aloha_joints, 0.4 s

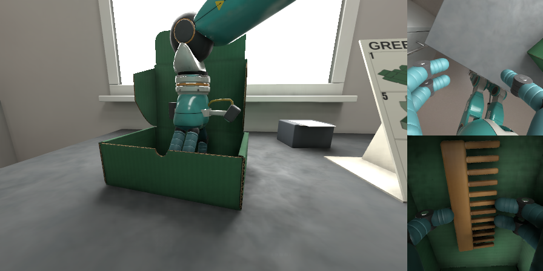R joints 131 29 -105 87 -69 64 90, 479 55 12, 0 0 -100, -98 21 0, 47, tips 0 -34 131, 12 30 132, -12 30 132. L joints 150 116 -103 130 -70 97 -16, 354 362 192, 8 0 -100, 50 -86 4, 64, tips 0 41 140, 12 -40 142, -12 -40 141. Torso joints 396. Base. Camera 190 9 154, 97 9 -23, 9 -100 0
[2.614, 2.022, -1.789, 2.272, -1.227, 1.687, -0.276, 0.51, 0.000, 0.041, 0.140, 0.012, -0.040, 0.142, -0.012, -0.040, 0.141, 2.280, 0.499, -1.837, 1.515, -1.210, 1.116, 1.569, 0.37, 0.000, -0.034, 0.131, 0.012, 0.030, 0.132, -0.012, 0.030, 0.132, 0.396, 0.000, 0.000, 0.000]

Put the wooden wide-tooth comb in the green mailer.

[2.613, 2.022, -1.789, 2.272, -1.227, 1.687, -0.276, 0.51, 0.000, 0.041, 0.140, 0.012, -0.040, 0.142, -0.012, -0.041, 0.142, 2.280, 0.499, -1.836, 1.517, -1.213, 1.115, 1.571, 0.41, 0.000, -0.037, 0.135, 0.012, 0.033, 0.136, -0.012, 0.033, 0.132, 0.396, 0.000, 0.000, 0.000]
